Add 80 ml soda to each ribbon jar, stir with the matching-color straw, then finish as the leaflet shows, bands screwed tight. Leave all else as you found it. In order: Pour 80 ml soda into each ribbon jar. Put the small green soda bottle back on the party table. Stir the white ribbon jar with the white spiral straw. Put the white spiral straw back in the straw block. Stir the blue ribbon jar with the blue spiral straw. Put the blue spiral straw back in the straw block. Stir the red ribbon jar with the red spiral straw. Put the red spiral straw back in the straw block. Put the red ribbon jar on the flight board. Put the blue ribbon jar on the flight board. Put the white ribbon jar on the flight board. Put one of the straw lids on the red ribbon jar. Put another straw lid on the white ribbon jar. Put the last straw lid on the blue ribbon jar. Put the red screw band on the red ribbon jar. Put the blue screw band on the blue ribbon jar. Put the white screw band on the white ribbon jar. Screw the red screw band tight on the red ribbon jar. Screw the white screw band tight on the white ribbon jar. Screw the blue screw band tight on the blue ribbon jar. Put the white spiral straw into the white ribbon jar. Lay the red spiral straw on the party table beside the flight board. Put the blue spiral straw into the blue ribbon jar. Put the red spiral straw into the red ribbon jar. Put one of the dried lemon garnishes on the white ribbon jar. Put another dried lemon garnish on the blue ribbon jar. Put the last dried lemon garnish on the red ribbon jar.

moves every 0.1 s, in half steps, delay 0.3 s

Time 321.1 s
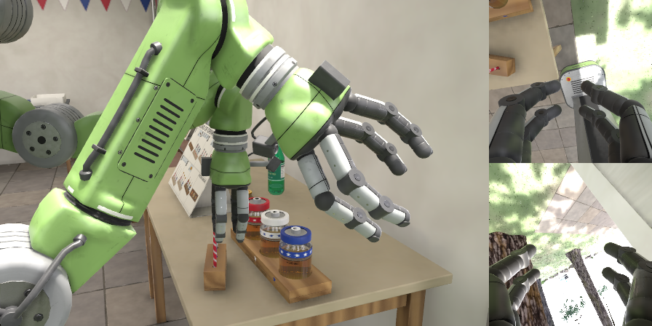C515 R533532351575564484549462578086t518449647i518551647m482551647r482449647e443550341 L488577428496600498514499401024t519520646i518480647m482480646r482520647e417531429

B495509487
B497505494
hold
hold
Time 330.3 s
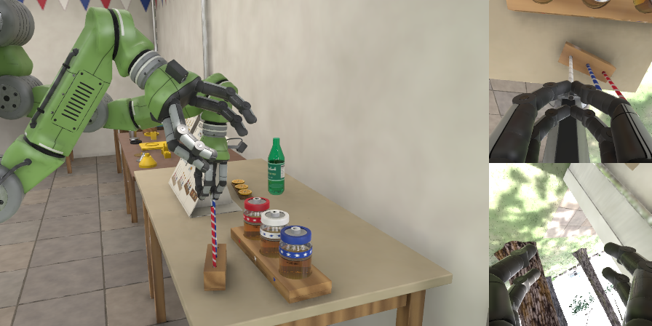C515 R490532414573564477556462573086t519449647i518551647m482551647r482449647e396550411 L474585504487599494542500409000t518507646i518494646m482494646r482506646e405531505

Lt500505500i500495500m500495499r500505499
Lt500511501i500488501m500488500r500512500
Lt500511501i500487501m500488501r500512501
hold
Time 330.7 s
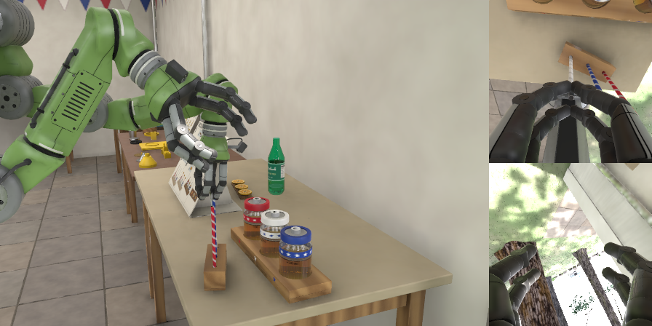C515 R490532414573564477556462573086t518449647i518551647m482551647r482449647e396550411 L474585504487599494542500409000t518507646i518494646m482494646r482506646e405531505

hold
hold
hold
hold
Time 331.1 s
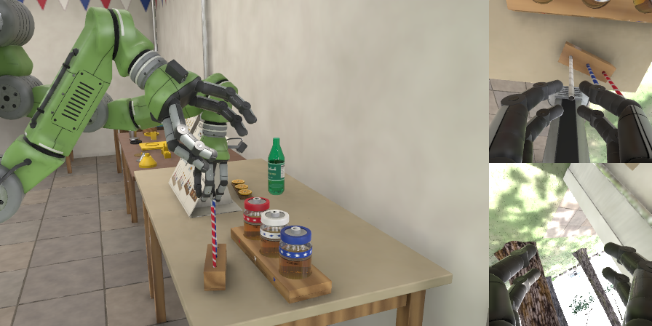C515 R490532414573564477556462573086t519449647i518551647m482551647r482449647e396550411 L474585504488599494542500409020t518518647i518482647m482482646r482518647e405531505

L496500500
L493500496
L489498494
L489498494
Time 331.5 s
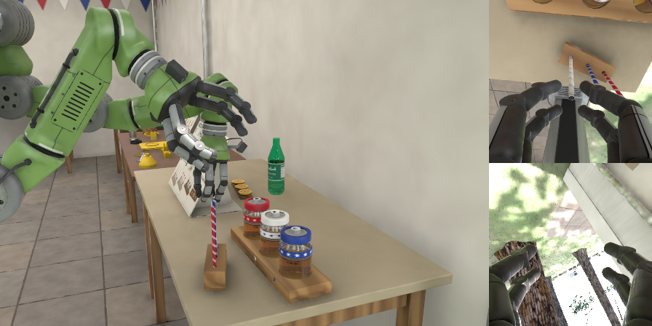C515 R490532414573564477556462573086t518449647i518551647m482551647r482449647e396550411 L474585504488599494542500409022t518519647i518481647m482482647r482518647e405531505

hold
hold
hold
L496498500
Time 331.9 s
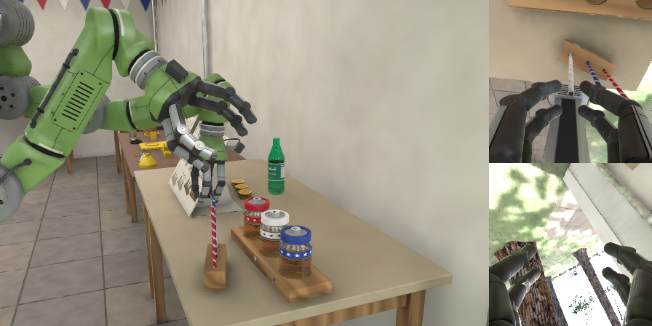C515 R490532414573564477556462573086t518449647i518551647m482551647r482449647e396550411 L472586503488599494542500409022t518519647i518481647m482482647r482518647e403532504

hold
L496498498
hold
hold
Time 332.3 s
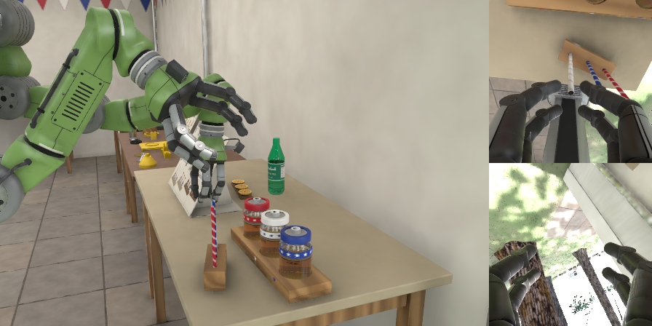C515 R490532414573564477556462573086t518449647i518551647m482551647r482449647e396550411 L472585503488599494542500409022t518519647i518481647m482482647r482518647e403532504

hold
Lt500495500i500505500m500505500r500495500
hold
Lt500495500i500505500m500505500r500494500
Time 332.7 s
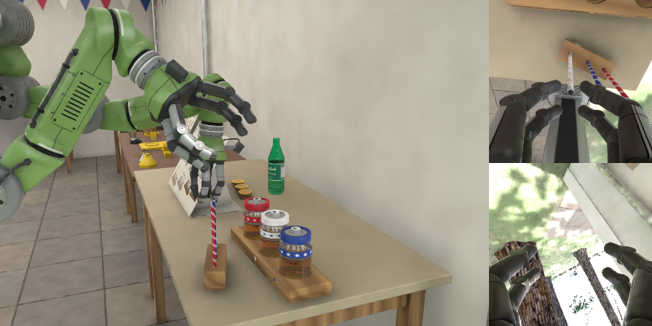C515 R490532414573564477556462573086t518449647i518551647m482551647r482449647e396550411 L472585503488599494542500409022t518519647i518481647m482482647r482518647e403532504

Lt500495500i500505500m500505500r500494500
Lt500495500i500505500m500505500r500494500
Lt500495500i500505500m500505500r500494500
Lt500495500i500506500m500505500r500494500
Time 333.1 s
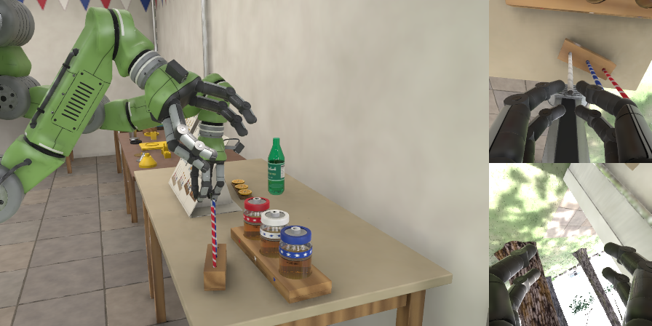C515 R490532414573564477556462573086t518449647i518551647m482551647r482449647e396550411 L472585503487599494542500409012t518513647i518486647m482486647r482513647e403532504

Lt500499500i500501500m500505500r500495500
L497500501t500498499i500503498m500502499r500498499
Lt500495497i500509496m500506497r500494497
Lt500493497i500511496m500508496r500492496
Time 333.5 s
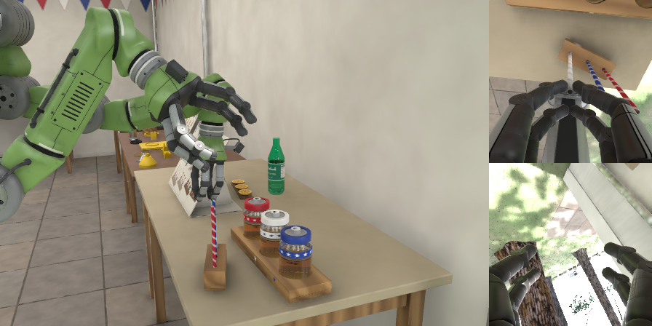C515 R490532414573564477556462573086t518449647i518551647m482551647r482449647e396550411 L472585503488599494542500409004t518509647i518489648m482492647r482507647e403532504

Lt500493497r500492496
hold
Li500509496
hold
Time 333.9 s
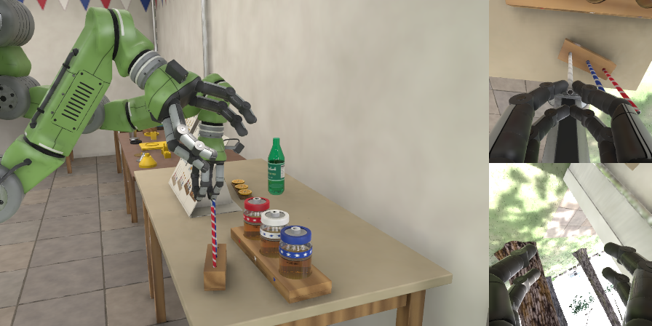C515 R490532414573564477556462573086t519449647i518551647m482551647r482449647e396550411 L472585503488599494542500409003t518509647i518490647m482493646r482505646e403532504

hold
L496476498
L496452498
L496432500
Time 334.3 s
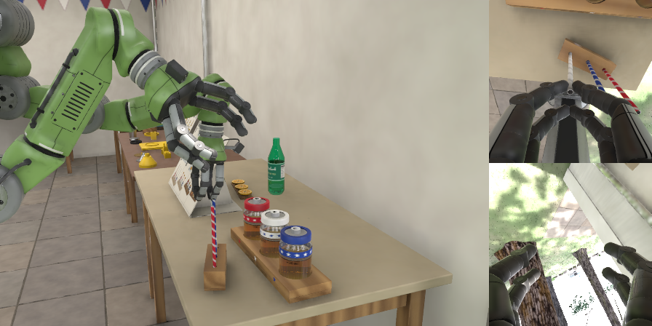C515 R490532414573564477556462573086t518449647i518551647m482551647r482449647e396550411 L472585503488599494542500409003t518509647i518490647m482493646r482505646e403532504

L495420497500498500500
L505418487497492496500
L518424471495486493500
Re502502501 L536436454493474487500e514454491
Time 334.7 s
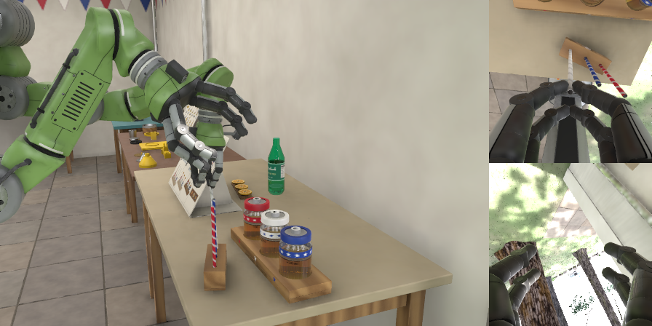C515 R490532414573564477556462573086t518449647i518551647m482551647r482449647e396550411 L471574502488599494542500409003t518509647i518490647m482493646r482505646e403527504

L550446441490466481500
L557450431487462477500
L557452431487460477500
L556450433489460478500
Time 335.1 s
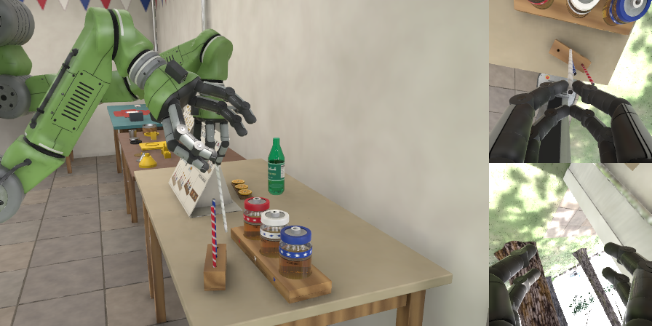C515 R490532414573564477556462573086t518449647i518551647m482551647r482449647e396550412 L478559495497599489554493416003t518509647i518490647m482493646r482505646e405518503

L555452443489462478500
L547456480493468483500
L538462518498472487500
L533470554501472498500
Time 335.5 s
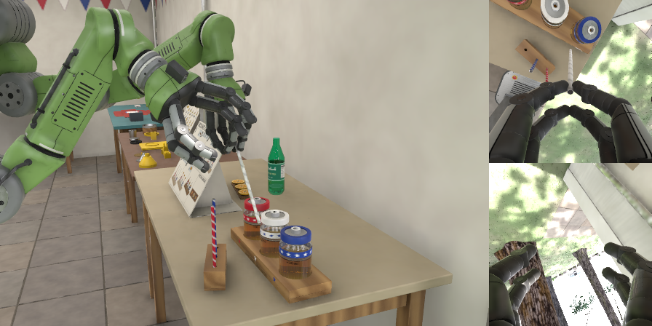C515 R490532414573564477556462573086t518449647i518551647m482551647r482449647e396550412 L491549480516597483574477436003t518509647i518490647m482493646r482505646e410519498

L528478574501472507500
L533486570495464513500
L539494559491454520500
L543498550490450524500
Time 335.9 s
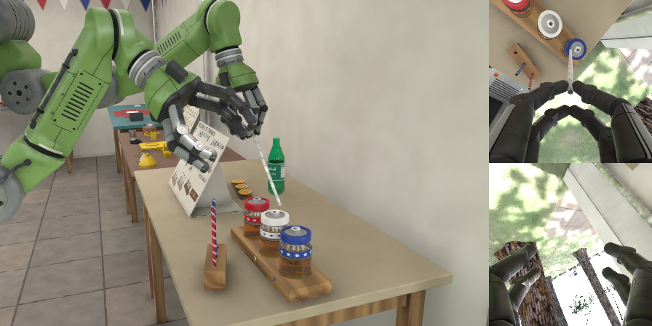C515 R490532413573564477556462573086t519449647i518551647m482551647r482449647e396550412 L500541485524596487585473454003t518509647i518490647m482493646r482505646e415517498

L545498547487448525500
L543500543488448523500
L539502541489454521500
L523512528492470511500
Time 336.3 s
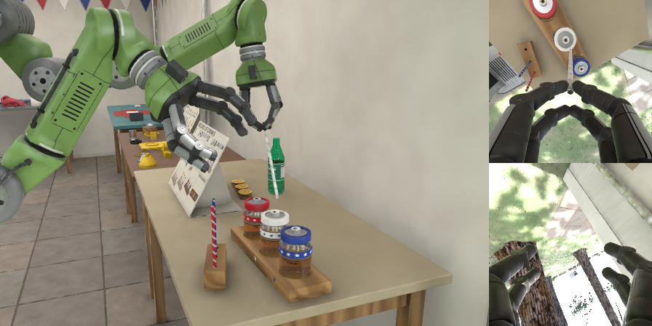C515 R490532414573564477556462573086t518449647i518551647m482551647r482449647e396550412 L509541498512598487598486487003t518509647i518490647m482493646r482505646e427507504

L507522513496484503500
L498518504
L496504500
hold
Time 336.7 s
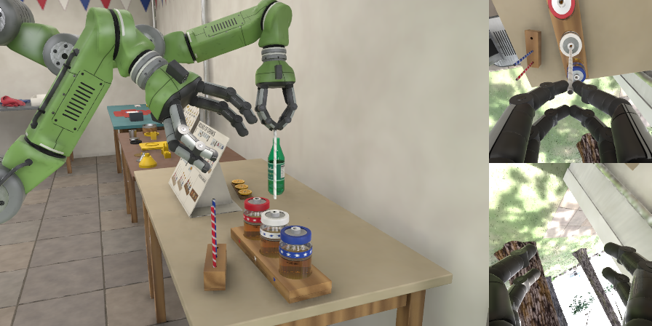C515 R490532414573564477556462573086t518449647i518551647m482551647r482449647e396550411 L516543505503598482599500516003t518509647i518490647m482493646r482505646e438495510

hold
L497504501
L497512501
L495520502
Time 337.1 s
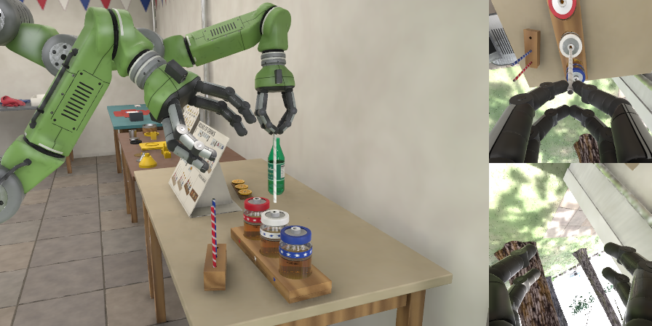C515 R490532414573564477556462573086t519449647i518551647m482551647r482449647e396550411 L516545505504598482599499517003t518509647i518490647m482493646r482505646e438497510

L495522502
L495518502
L496510500
L496504500
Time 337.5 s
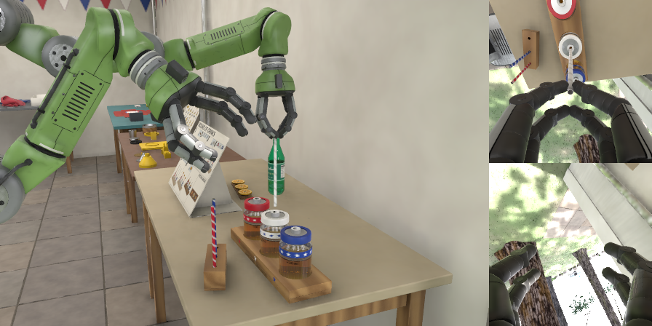C515 R490532414573564477556462573086t519449647i518551647m482551647r482449647e396550411 L516548505504598482599499517003t518509647i518490647m482493646r482505646e438499510

hold
hold
hold
hold
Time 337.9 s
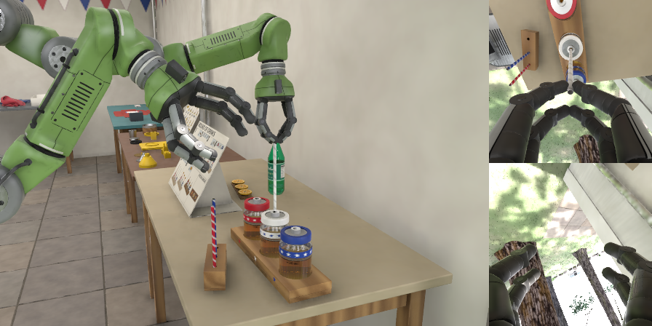C515 R490532414573564477556462573086t518449647i518551647m482551647r482449647e396550411 L516550505504598482599499517003t518509647i518490647m482493646r482505646e437501510

hold
hold
L496496500
hold
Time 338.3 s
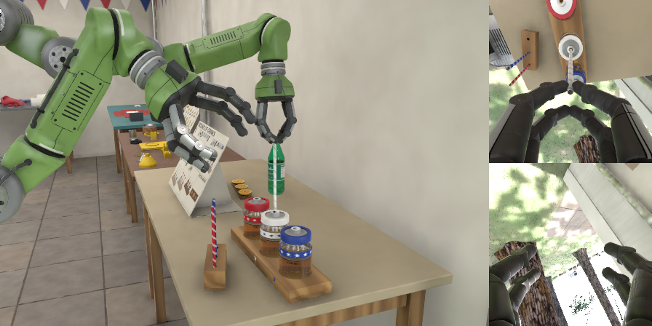C515 R490532414573564477556462573086t518449647i518551647m482551647r482449647e396550411 L516550505504598482599499517003t518509647i518490647m482493646r482505646e437501510

hold
hold
hold
L495500502
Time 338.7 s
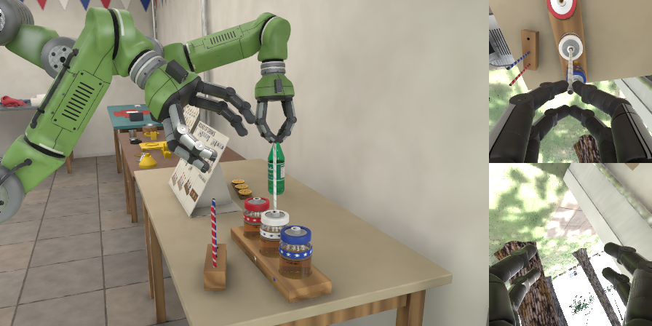C515 R490532414573564477556462573086t518449647i518551647m482551647r482449647e396550411 L516550505504598482599499517003t518509647i518490647m482493646r482505646e437501510

L495504502
L497510501
L497522501
L496536500
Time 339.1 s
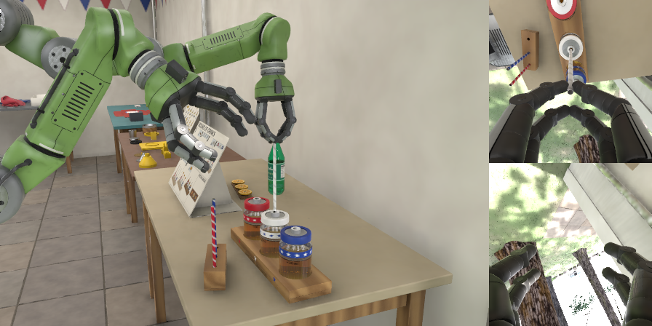C515 R490532414573564477556462573086t518449647i518551647m482551647r482449647e396550411 L516550505504598482599499517003t518509647i518490647m482493646r482505646e437501510

L496558500
L496576500
L496584500
L497584501
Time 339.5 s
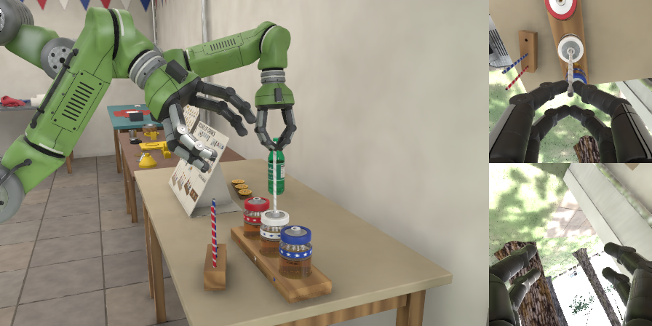C515 R490532414573564477556462573086t519449647i518551647m482551647r482449647e396550411 L516556505504598482599499517003t518509647i518490647m482493646r482505646e437503510

L497576501
L497564501e504514502
L496542500e504508502
L496526500e502504501
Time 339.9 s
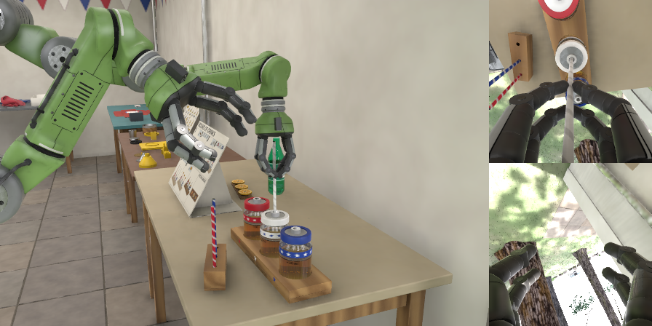C515 R490532414573564477556462573086t518449647i518551647m482551647r482449647e396550411 L516574505503598482599500517002t518509647i518490647m482493646r482505646e437509510

Le502498501
L496500500500500500500
hold
hold
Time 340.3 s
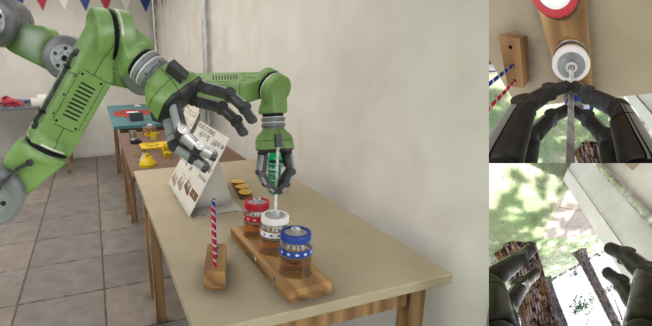C515 R490532414573564477556462573086t518449647i518551647m482551647r482449647e397551412 L516583505503598482599500517000t518506646i518493645m482493646r482505646e437511510

L496492500
L496484500t500499499i500503499m500504498r500496498
L496476500
L496472500m500503498r500497498
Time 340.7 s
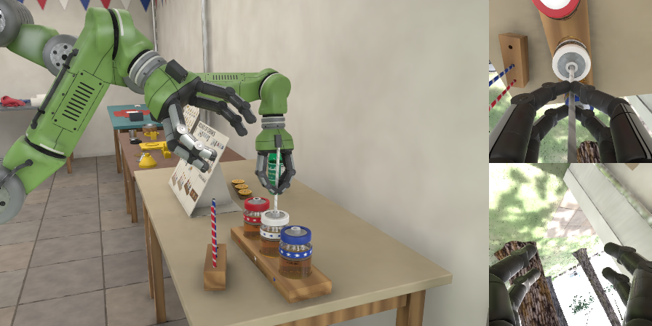C515 R490532414573564477556462573086t519449647i518551647m482551647r482449647e397551412 L516582505503598481599500517000t518506646i518493645m482493646r482505646e437510510

L496468500
L494470499
L496470500t500498500
L496474500m500503499
